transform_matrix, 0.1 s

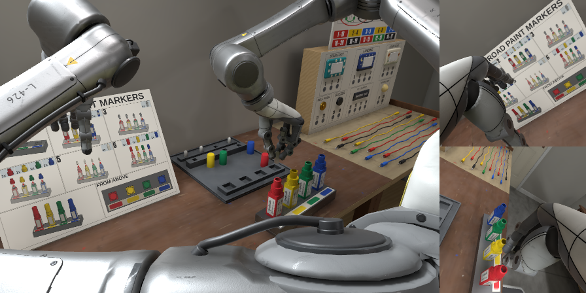R 482 -147 192, 0 -4 -100, -29 -96 4, 2, tips 17 41 134, 25 58 134, 6 60 135, -11 47 60. L 635 229 274, 0 0 -100, -100 0 0, 104, tips 9 10 133, 25 -112 135, 7 -113 135, -11 -113 131. Base. Camera 41 371 530, 70 -56 -44, -61 -79 3
right matrix: 0.958 -0.286 -0.003 0.482 -0.286 -0.958 -0.036 -0.147 0.007 0.035 -0.999 0.192; gripper: 0.002; thumb: 0.017 0.041 0.134; index: 0.025 0.058 0.134; middle: 0.006 0.060 0.135; ring: -0.011 0.047 0.060
left matrix: 0.000 -1.000 -0.003 0.635 -1.000 0.000 -0.001 0.229 0.001 0.003 -1.000 0.274; gripper: 0.104; thumb: 0.009 0.010 0.133; index: 0.025 -0.112 0.135; middle: 0.007 -0.113 0.135; ring: -0.011 -0.113 0.131
base: 0.000 0.000 0.000

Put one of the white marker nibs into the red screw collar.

right matrix: 0.942 -0.335 -0.018 0.463 -0.336 -0.941 -0.034 -0.140 -0.006 0.038 -0.999 0.180; gripper: 0.000; thumb: 0.016 0.051 0.131; index: 0.024 0.054 0.134; middle: 0.006 0.053 0.132; ring: -0.012 0.046 0.060
left matrix: 0.000 -1.000 -0.001 0.635 -1.000 0.000 0.000 0.229 0.000 0.001 -1.000 0.274
